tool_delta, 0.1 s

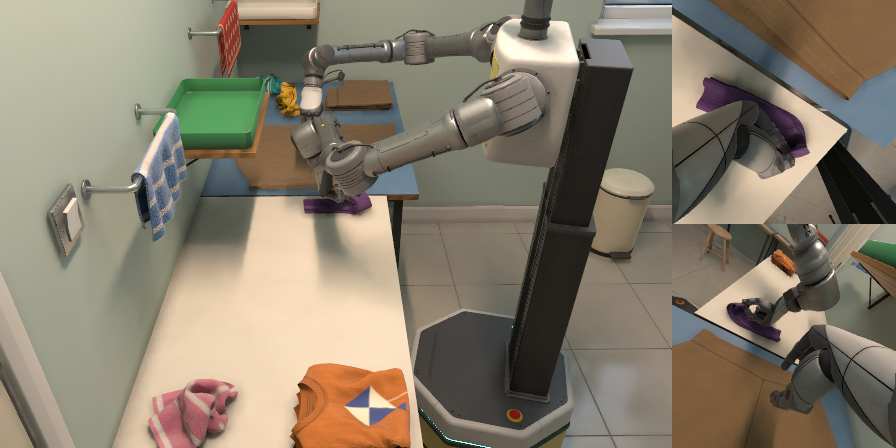R -73 840 1736, -1 100 0, -17 -1 -99, 22, tips 14 24 134, 16 78 136, 7 47 80, -11 43 72. L 52 933 1505, 87 38 -31, 36 -92 -13, 0, tips 17 -41 134, 18 -58 134, 7 -49 68, -12 -47 60. Base. Camera 984, 0 57 82, 100 1 0

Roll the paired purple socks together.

R500500500500500500499t500499500i500500500m500500499r500500499 L499495498495503498501t501488496i502509496m500501501r500500500 B500500500
